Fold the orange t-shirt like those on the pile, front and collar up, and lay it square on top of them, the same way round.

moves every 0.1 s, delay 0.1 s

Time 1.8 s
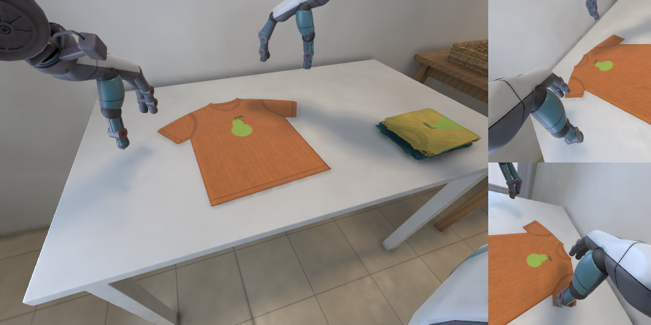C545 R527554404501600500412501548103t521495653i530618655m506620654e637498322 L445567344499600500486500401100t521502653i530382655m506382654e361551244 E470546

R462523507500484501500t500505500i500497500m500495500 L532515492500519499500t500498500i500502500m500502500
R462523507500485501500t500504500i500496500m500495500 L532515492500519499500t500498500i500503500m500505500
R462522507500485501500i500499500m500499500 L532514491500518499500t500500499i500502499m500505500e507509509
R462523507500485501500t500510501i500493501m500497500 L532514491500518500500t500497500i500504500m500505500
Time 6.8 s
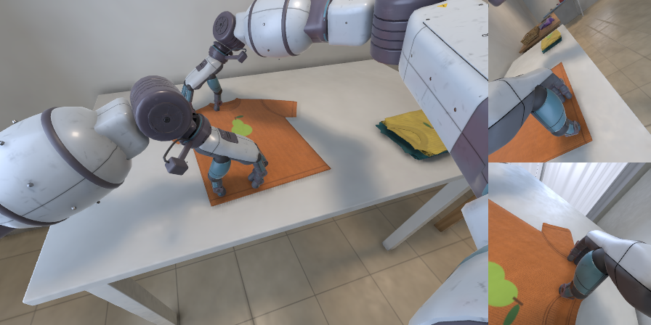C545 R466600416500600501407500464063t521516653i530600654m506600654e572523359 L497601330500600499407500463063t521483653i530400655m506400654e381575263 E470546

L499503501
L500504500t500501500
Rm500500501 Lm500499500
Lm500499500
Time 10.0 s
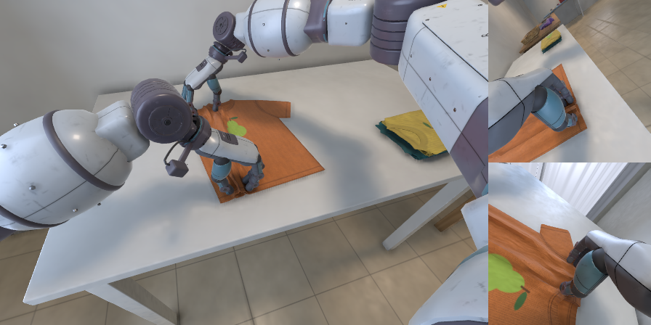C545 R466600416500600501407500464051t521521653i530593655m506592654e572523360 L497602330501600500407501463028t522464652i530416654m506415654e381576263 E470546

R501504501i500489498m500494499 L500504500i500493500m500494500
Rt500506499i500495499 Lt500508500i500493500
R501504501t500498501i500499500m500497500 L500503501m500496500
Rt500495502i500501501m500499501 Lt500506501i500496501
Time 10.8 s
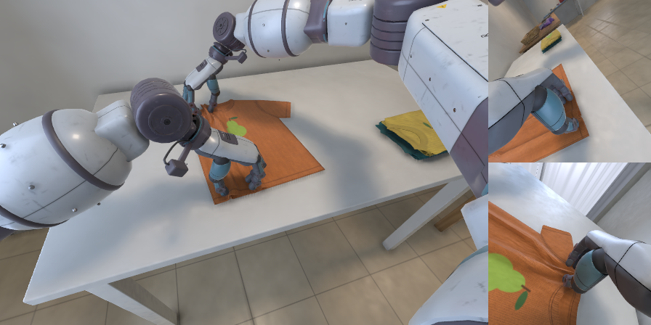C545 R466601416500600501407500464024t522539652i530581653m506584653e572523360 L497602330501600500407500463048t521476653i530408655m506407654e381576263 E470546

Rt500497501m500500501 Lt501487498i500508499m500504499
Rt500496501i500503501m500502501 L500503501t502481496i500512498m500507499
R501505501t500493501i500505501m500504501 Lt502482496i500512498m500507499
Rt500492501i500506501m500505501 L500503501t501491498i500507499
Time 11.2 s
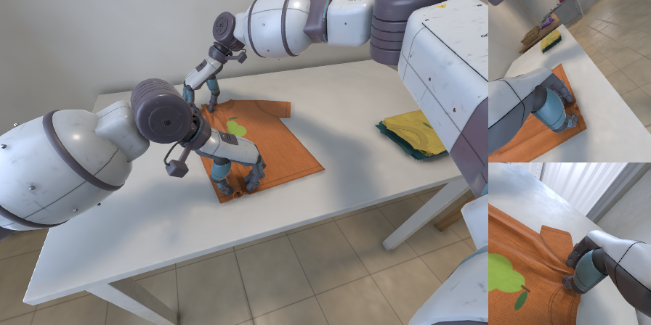C545 R465600416500600501407500464026t522536652i530582654m506583654e572523360 L497602330501600500407500463033t522466652i530414654m506411653e381576263 E470546

Rt500492501i500506501 L499503500t500501501i500502500m500503500
R500505500t500493500i500506500m500505500 L499503500t499506502i500498501
R500504500i500505500 Lt499506502m500501501
Rt500496500i500504500 L500504501t499506502i500497501m500500501
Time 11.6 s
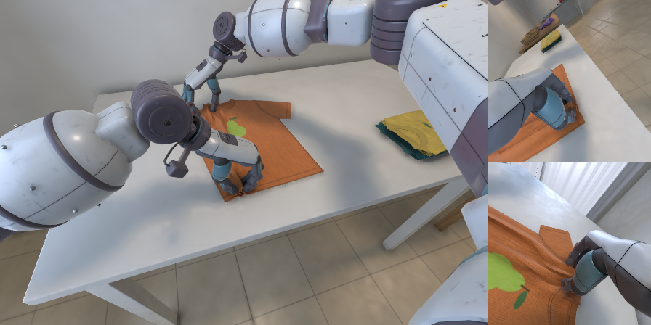C545 R466600416500600501407500464038t522528653i530587654m506587654e572523360 L497602330501600500407501463016t523456650i530422652m506417653e381576262 E470546

Rt500501501i500500501m500499501
R500505501t500505500i500499500m500499500 Lt500506502i500496502m500498501
Rt501516497i500492498m500496499 L499504500t500509502i500494502m500497501
R500505501t502526493i500484496m500492497 Lt500510501i500493501m500496501
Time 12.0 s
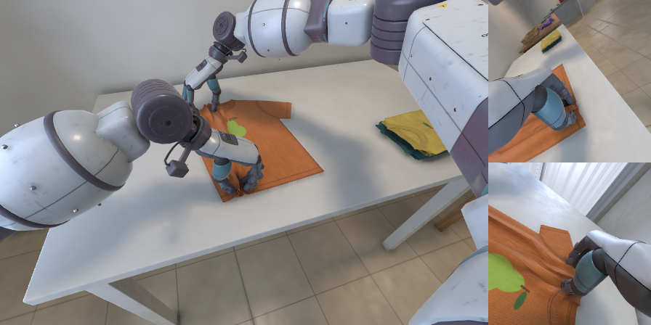C545 R466600416500600501407500464040t522527653i530588654m506589654e572523360 L497602330501600500407501463020t522460652i530421653m506418653e381576263 E470546

Rm500493498 Lt500509501i500493501m500496501
Rt501509498i500494499 L500504501t500508501i500494501
Rt499497502i500501501m500499501 Lt500507501i500494501m500497501
R501503500t499492504i500503502m500500502 L500503500t500506501
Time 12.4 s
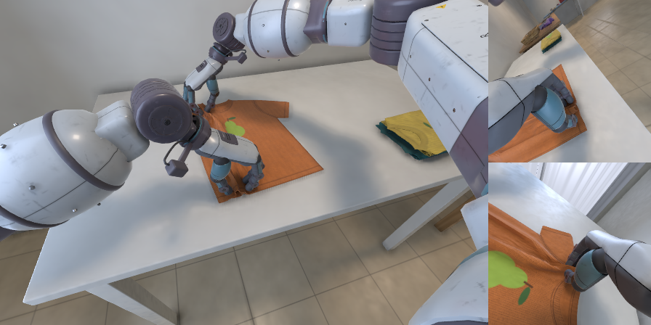C545 R466601416500600501407500464007t523550648i530575651m506581652e572523360 L497602330501600500407500463032t521468653i530416654m506415654e381576262 E470546

R500504500t499492503i500503502 Lt500505501
Rt499494502i500503502m500500501
R500505501t499496501m500500501 Lt500499500i500500501m500501500
Rt499495501i500504501m500501501 Lm499500500
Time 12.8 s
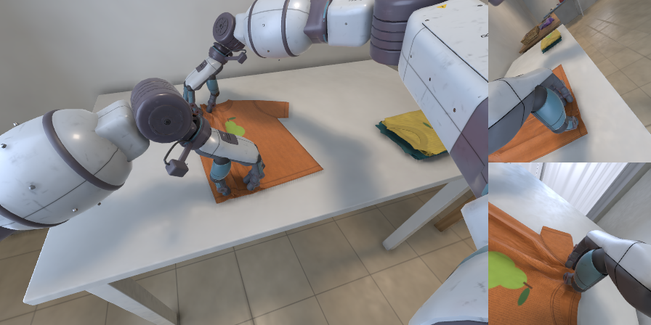C545 R466601416500600501407500464014t522543651i530576653m506580653e572523360 L497602330500600500407500463039t521472653i530412654m506413654e381576263 E470546

Rt499492501i500507501m500503501 Lt501489498i500506499m500503499
R501505501t499491502i500508502m500504501 Lt502480496i500511497m500506498
Rt500491502i500507502 Lt502478494i500513496m501508498
R500505500t500492501i500507501m499504501 Lt501487497i500508498
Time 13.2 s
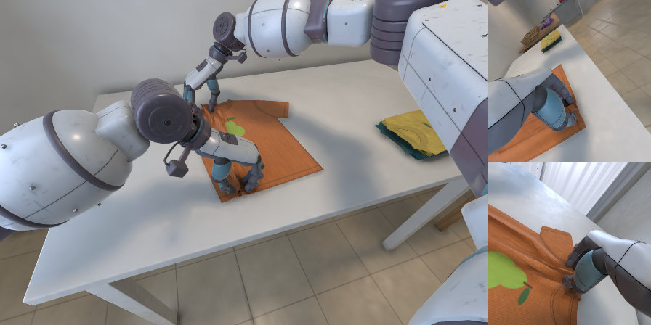C545 R466600416500600501407500464024t521536652i530580654m506582654e572523360 L497602330501600500407500463018t522458651i529421653m506418653e381576262 E470546

R500505500t500493501i501506501 L499503501t500498500i500502500m500502500
Ri501506501 Lt500505502i500498501m500500501
R500504501t500496501m500502501 L500503501t500507503i500497502
Ri500504501 Lt499507503i500497502
Lt499506502m500500501
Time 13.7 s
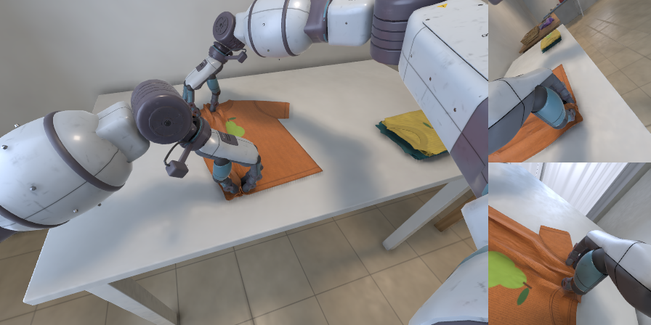C545 R466600416500600501407500464033t521531653i530584654m505584654e572523360 L497602330501600500407500463009t522453650i530425652m506421653e381576262 E470546

Li500497501
Rt500503500i500499500m500498500 Lt500505501
Rt501506499i500497500 L499504500t500506502i500496501m500499501
Rt501514497i500492498m500496499 Lt500508502i500495501m500497501
Rt502521495i499487497m500494498 Lt500509502i500495501m500496501
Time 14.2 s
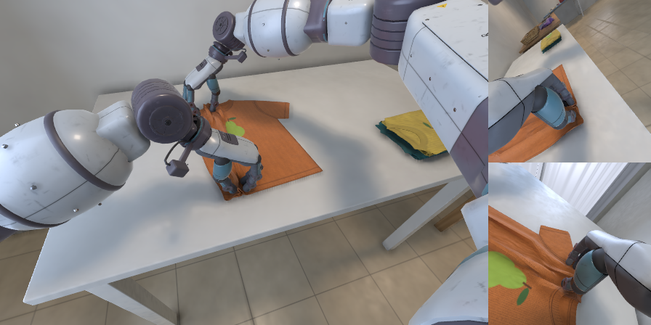C545 R466600416500600501407500464032t521531653i530585655m506584655e572523360 L497602330501600500407500463014t522457651i529424653m506422653e381576263 E470546

Rt501516496 Lt500509502i500495501
R501504501t500507498i500495499m500497499 L500504501t500509502m499497501
Rt499498501i500500501m500499500 L500503501t500509502i501496502
Rt499495502i500502501m500500501 Lt500509501i501497501
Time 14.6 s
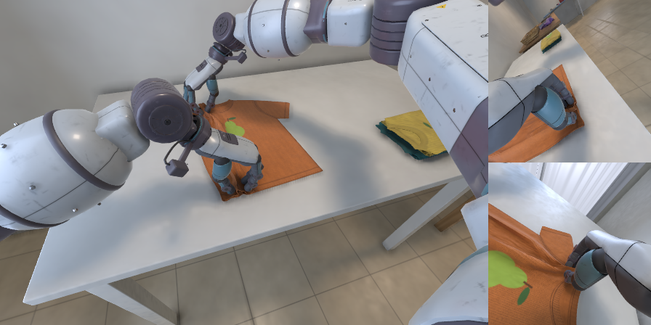C545 R466601416500600500407500464006t523549649i529573652m506578653e572523360 L497602330500600500407500463021t521461652i529420654m506419654e381576263 E470546

R500504501t499494502 L499504500t500508501
Rt499495502i500503501 L499504500m500499500
Rm500500501 Lt500500501i500502500m500502500
Rt500496501i500503501 Lt501495499i500504499
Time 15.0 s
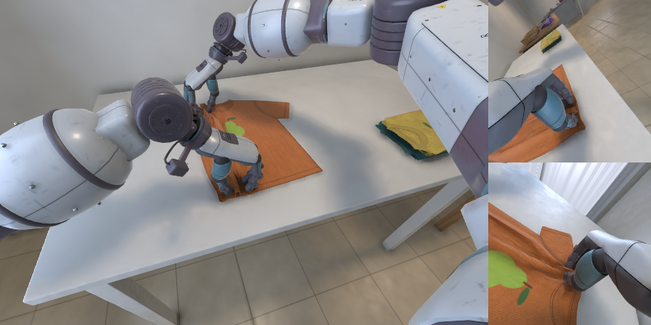C545 R466601416500600501407500464010t522545651i529574653m506578653e572523360 L497602330500600500407500463029t521467653i530418655m505418655e381576263 E470546

Rt500494501i501504501m500501501 Lt501487497i499509498m501505499
Rt499493502i501505502m500502501 L500503501t502479494i499512496m501507497
Rt499496501i500502501m500500501 Lt502479494i500512496m500507497
Rt500500501m500501500 L500502501t502483495i500510497m500506498
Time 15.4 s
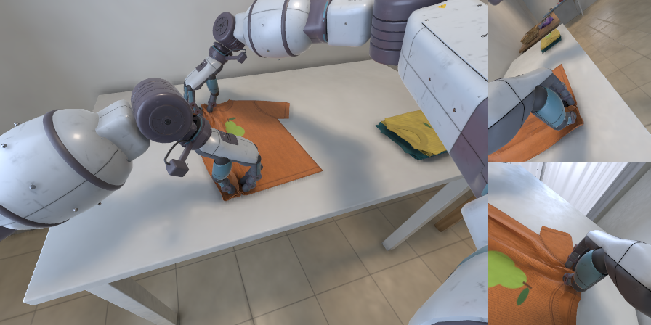C545 R466600416500600501407500464015t522541652i530576654m506577654e572523360 L497602330500600499407500463010t522455651i529427653m506423653e381576263 E470546

Rt500505499i500499500m500498500 L500502501t501490497
R501505500t501508498i500497499m500498499 L500503500t501493497i500507498m500502500
Rt501506498 Lt501496499i500505499m500501501
R501504501t500502500i500499500m500499500 Lt500500501i500503500m500500501
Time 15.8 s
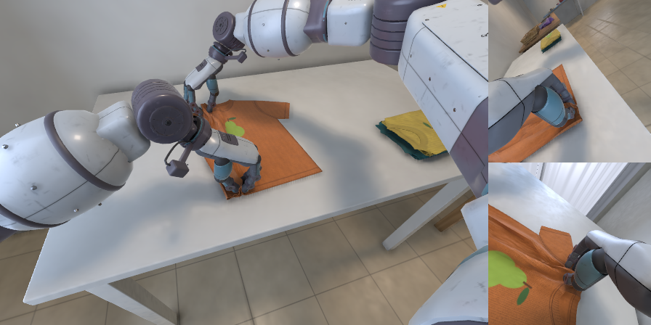C545 R466600416500600501407500464011t522544652i530575654m506576654e572523360 L497602330500600500407500463000t522449649i530429652m506428652e381576263 E470546

Rt500501500i500499500 Lt500500501i500502500
R500504501t500507498i500495499m500497500 L499504501i500502500m500500501
Rt501515495i500489497m500494498 L499504501t500498500i500503500m500501501
Rt502520492i500487495m500493497 Lt501495499i500506499m500502500
R501504501t502522491i499485494m501493497 Lt501490496i500509497m500504498
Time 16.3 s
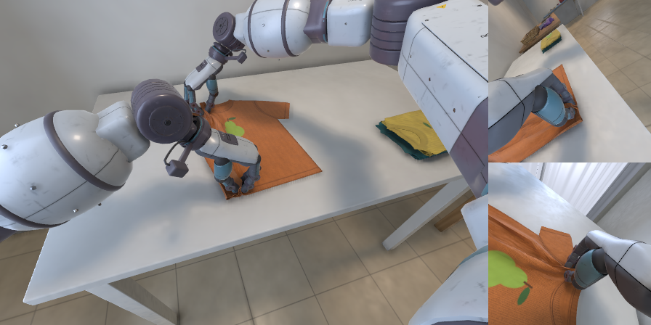C545 R466601416500600500407500464003t522549651i530572653m506574653e572523360 L497602330501600500407500463000t522450650i530430653m506428653e381576262 E470546

Rt503524489i499484493m501492497 L500504500t502483493i499513495m500506497
R500505501t503525489i499483493 Lt502479491i499516493m500507497
R500505501m500492497 Lt503476490i499518493m500507498
R500504501t503525489i500482493 L499503501t503475489i500519492
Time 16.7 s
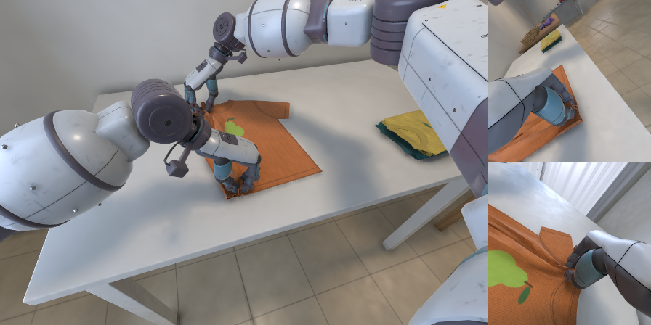C545 R466601416500600500407500464001t522550651i529571653m506572653e572523360 L497602330501600500407500463000t522449651i530430653m506432652e381576262 E470546

Rt503526489m500491497 Lt504474489i500520492m501506498
L500504501t504474488i499521491m501506497
Rt503526488 L500504500m501506497
Rt503527488i500480493m501491496 Lt504474488m500507497
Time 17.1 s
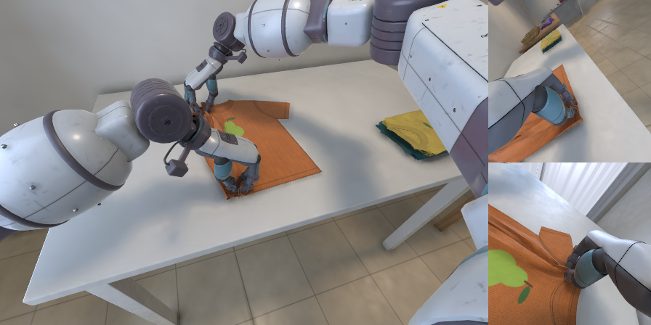C545 R466601416500600500407500464000t522551651i529571653m506571653e572523360 L497602330501600500407500463000t522448651i531430654m506434652e381576262 E470546

Li501522491
Ri499480492m501490496 Lt505474488
Rt503529487
Lt504473488
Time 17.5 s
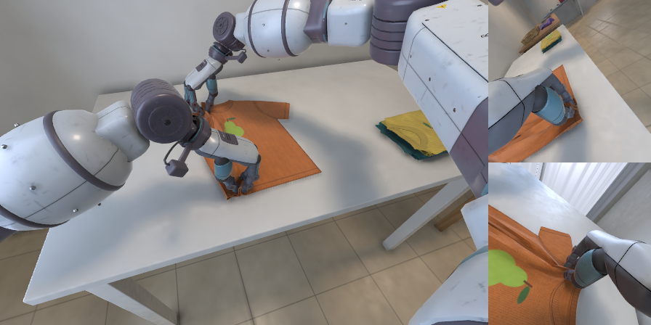C545 R466600416500600501407500464000t523550651i531570654m506571653e572523360 L497602330501600500407501463000t521448651i529430654m505434652e381576262 E470546

Rt503529487i499480492m500490496
L500503500i499522491
R501503501 L500502500
R501499501i500479491 L500498500m501507497
R500494501t503530487 L500493500t504472487
R500488501m501490496 L500487500i498522490
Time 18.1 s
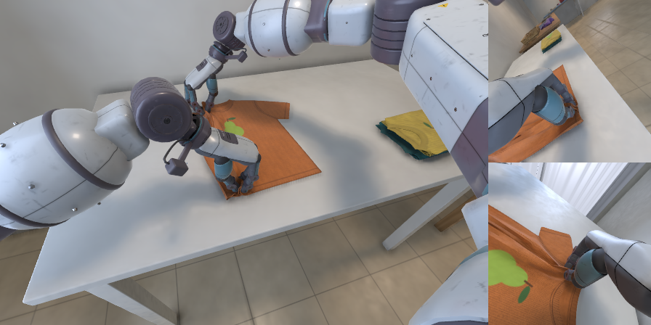C545 R466600416500600500407500464000t522550652i529571654m505570654e572523359 L497601329501600499407500463000t522448651i531431654m506435652e381576262 E470546

R500482500 L500482500
R500479500t503530486m501489495 L500480499i500523490
R499479500 L500479499
R500480501 L500480500
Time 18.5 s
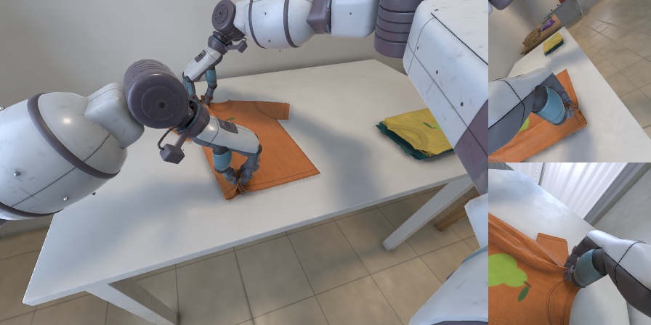C545 R466594416500600501407500464000t523550652i530571654m506570654e573520359 L497595329501600499407500463000t519448651i525431654m506435652e381572264 E470546

R500480501 L500479501
R500479500e502500500 L501479500500501501500e501493505
R500479500e503502500 L501479500m501508496e500485506
R500480500 L501480500e499483506
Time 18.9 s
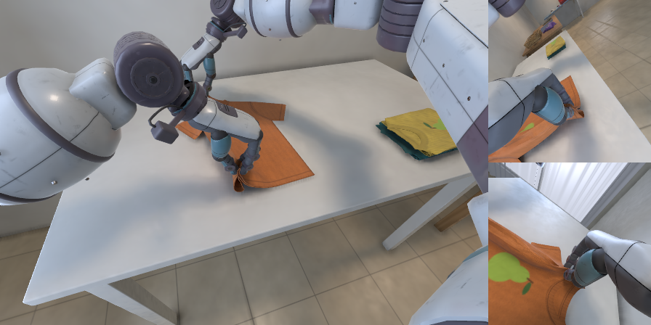C545 R466584416500600500407500464000t523550652i530571654m506570654e573517359 L497585329500600500407500464000t519448651i525431654m506435653e382568266 E470546

R499479500 L500479500e499484505
R499480500 L500480499
R500480500 L499479500
R500483500 L500482500
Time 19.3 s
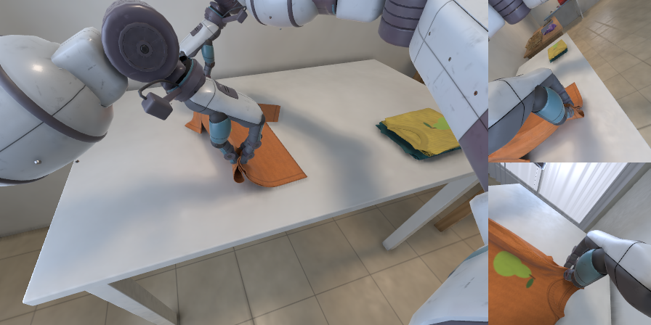C545 R466576416500600500407500464000t523550652i530571654m506570654e574515358 L497577329500600500407500464000t519448651i526431654m506435653e381562269 E470546

R500485500 L500485500
R500490501 L500490500
R500493501 L500494500
R500497500 L500497500
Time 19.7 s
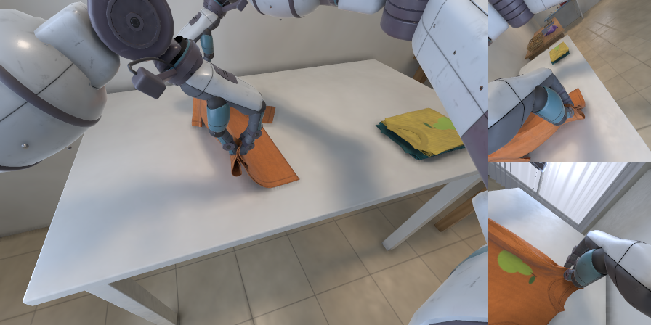C545 R466570416500600500407500464000t523550652i530571654m506570654e573512358 L497571329500600500407499464000t519448651i526431654m506435653e382558270 E470546

hold
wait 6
R500498500 L500498500
R499497500 L500497500
R499494500 L500494499
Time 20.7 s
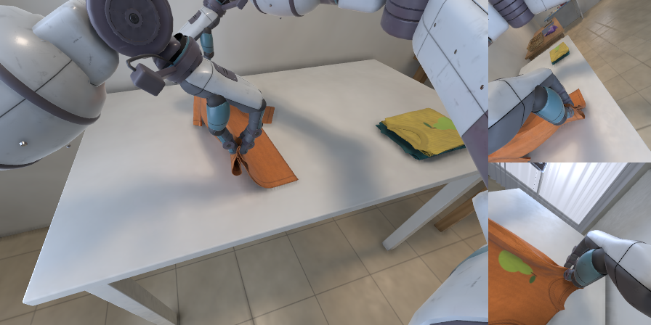C545 R466569416500600500407500464000t523550652i530571654m506570654e573512357 L497570329500600500407499464000t519448651i526431654m506435653e382558270 E470546

R499491499 L499491499
R498487499 L498487498
R498485498 L498485498
R497482498 L498482498
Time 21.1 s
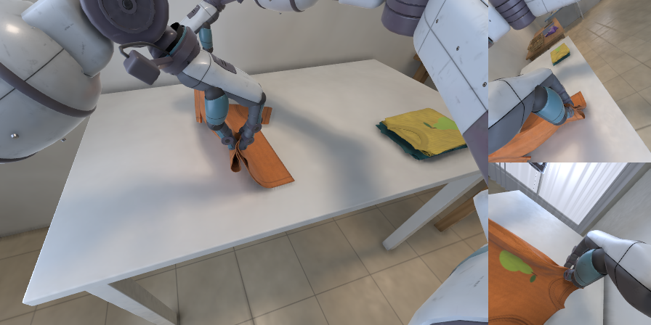C545 R466566416500600500407500464000t523550652i530571654m506570654e573510357 L497567329500600500407499464000t519448651i526431654m506435653e382556271 E470546

R497479499 L498479498
R497477499 L497477498e498484501
R497476498499500500500 L497477497e498483501
R496476497 L497476497
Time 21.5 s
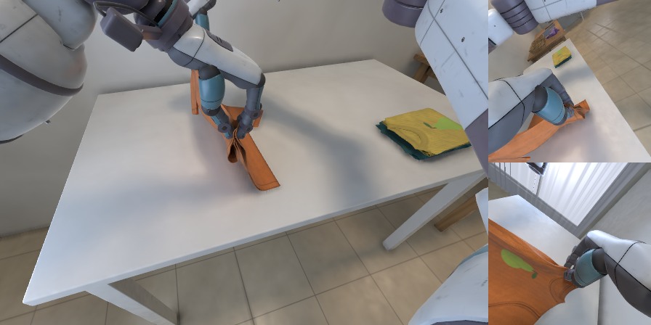C545 R464558415500600500407500464000t523550652i530571654m506570654e572507356 L496559328500600500407500464000t519448651i526431654m506435653e382551271 E470546

R496476498 L497476497
R497476499 L497476498
R498476498 L497477497
R497476498 L497476498501500500500
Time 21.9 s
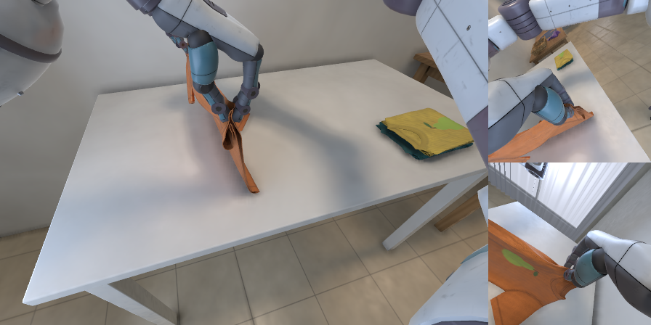C545 R463548414500600500407500464000t523550652i530571654m506570654e569503356 L494549327500600500407500464000t519448651i526431654m506435653e382544272 E470546

R496476498 L497477498
R496477498 L497477497
R497476498e494493498 L497476497
R497475498e493498500 L497476497e500482500
